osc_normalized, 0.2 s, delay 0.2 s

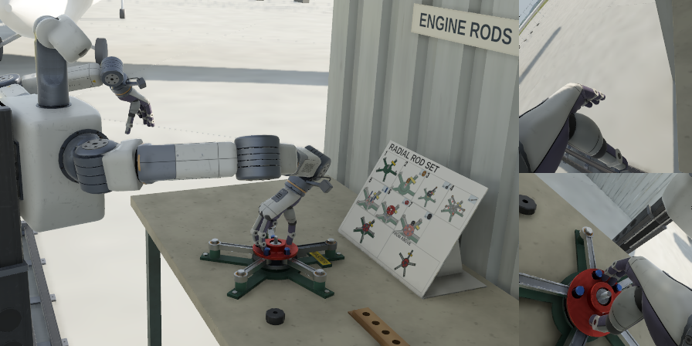R 504 -284 70, 1 -1 -100, -99 15 -1, 60, tips 14 9 124, 24 84 125, 6 84 125, -10 41 58, -22 41 53. L 470 451 202, 0 0 -100, -91 -42 0, 96, tips 15 12 123, 21 -106 124, 4 -106 125, -13 -107 122, -28 -104 102. Base. Camera -450 -1586 796, 54 78 -32, 83 -56 3

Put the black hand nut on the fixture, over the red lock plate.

[-0.006, -0.011, 0.125, 0.000, 0.000, 0.014, -0.22, 0.000, 0.000, 0.000, 0.000, 0.000, 0.000, 0.000, 0.000, 0.000, 0.000, 0.003, 0.009, 0.004, -0.006, 0.014, 0.000, 0.000, 0.000, 0.000, 0.000, 0.000, -1.00, 0.000, 0.000, 0.000, 0.000, 0.000, 0.000, 0.000, 0.000, 0.000, 0.000, 0.000, 0.000, 0.000, 0.000, 0.000, 0.000, 0.000, 0.000]
